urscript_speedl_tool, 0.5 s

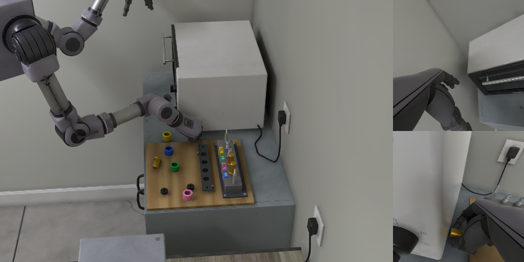R -22 1345 1800, 0 91 42, 100 4 -7, 6, tips 15 31 125, 22 61 126, 5 43 71, -11 40 63, -27 38 57. L -241 1026 2212, 0 100 0, -82 0 -57, 96, tips 15 12 123, 26 -105 124, 5 -106 125, -16 -106 122, -40 -102 103. Base. Camera 1354, 0 59 80, 100 0 0

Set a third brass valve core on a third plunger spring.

speedl(in_tool([-0.016, 0.006, -0.075, 0.03, -0.12, -0.09]), a=5) # right
rq_move(246) # right
set_thumb([0.001, -0.002, -0.002]) # right
set_index([0.000, 0.000, 0.000]) # right
set_middle([0.000, 0.000, 0.000]) # right
set_ring([0.000, 0.000, 0.000]) # right
set_little([0.000, 0.000, 0.000]) # right
speedl(in_tool([0.000, 0.000, 0.000, 0.00, 0.00, 0.00]), a=5) # left
rq_move(0) # left
set_thumb([0.000, 0.000, 0.000]) # left
set_index([0.000, 0.000, 0.000]) # left
set_middle([0.000, 0.000, 0.000]) # left
set_ring([0.000, 0.000, 0.000]) # left
set_little([0.000, 0.000, 0.000]) # left
set_base([0.000, 0.000, 0.000])
